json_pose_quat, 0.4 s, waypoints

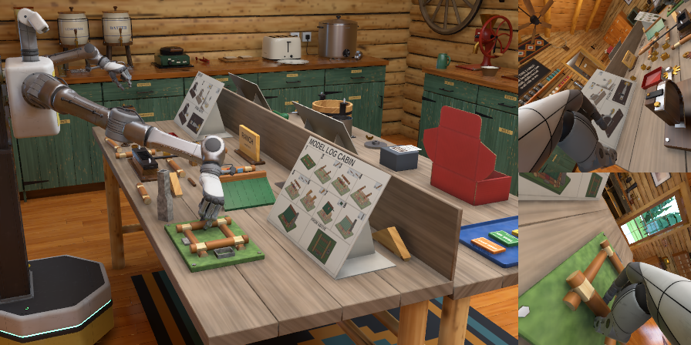R 473 -901 33, -40 0 -92, 1 -100 0, 10, tips 15 32 134, 17 67 135, 7 48 68, -12 46 60. L 501 561 202, 41 -7 -91, -63 70 -34, 21, tips 14 -25 134, 16 -77 135, 6 -47 81, -11 -44 71. Base. Camera 25 -2426 729, 36 88 -32, 93 -38 0
{"right": {"position": [0.473, -0.901, 0.033], "rotation": [0.001, -0.979, -0.003, 0.205], "gripper": 0.010, "thumb": [0.015, 0.032, 0.134], "index": [0.017, 0.067, 0.135], "middle": [0.007, 0.048, 0.068], "ring": [-0.012, 0.046, 0.060]}, "left": {"position": [0.501, 0.561, 0.202], "rotation": [0.178, -0.373, 0.903, -0.113], "gripper": 0.021, "thumb": [0.014, -0.025, 0.134], "index": [0.016, -0.077, 0.135], "middle": [0.006, -0.047, 0.081], "ring": [-0.011, -0.044, 0.071]}, "base": [0.000, 0.000, 0.000]}

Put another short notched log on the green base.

{"right": {"position": [0.473, -0.901, 0.034], "gripper": 0.011, "thumb": [0.015, 0.031, 0.134], "index": [0.017, 0.068, 0.135]}, "left": {"position": [0.501, 0.560, 0.202], "middle": [0.006, -0.047, 0.080], "ring": [-0.011, -0.043, 0.071]}}
